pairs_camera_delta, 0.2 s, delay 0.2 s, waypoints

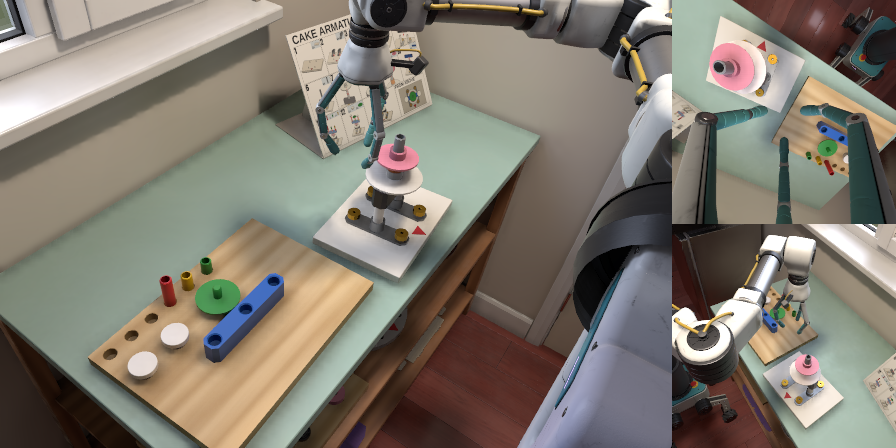R 35 -128 963, -6 72 69, -58 54 -61, 58, tips 0 -35 200, 31 18 200, -30 18 200. Base. Camera 830, 7 -73 -69

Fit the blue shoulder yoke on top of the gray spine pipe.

position x=-44 y=+46 z=-17 rotation rx=-1.7 ry=+14.8 rz=+14.1 grip=+1 thumb thumb_x=+0 thumb_y=+0 thumb_z=+0 index index_x=+0 index_y=+0 index_z=+0 middle middle_x=+0 middle_y=+0 middle_z=+0 | base forward=+0 left=-1 turn_left=+0.0
